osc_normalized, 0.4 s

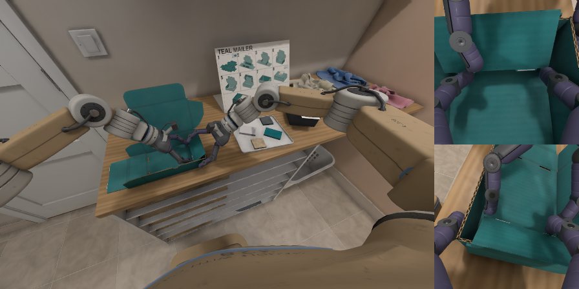R 438 -38 59, -3 79 -61, 94 23 25, 94, tips 0 -55 146, 0 55 147. L 461 -10 41, 3 -63 -78, -100 -5 0, 74, tips 0 46 146, 0 -45 147. Base. Camera 101 -22 481, 63 -18 -76, -28 -96 0

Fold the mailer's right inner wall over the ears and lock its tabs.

[0.008, -0.071, 0.048, 0.225, -0.193, -0.269, -0.51, 0.000, 0.000, 0.000, 0.000, 0.000, 0.000, -0.001, -0.003, 0.001, 0.000, 0.000, 0.000, -0.17, 0.000, 0.000, 0.000, 0.000, 0.000, 0.000, 0.000, 0.000, 0.000]
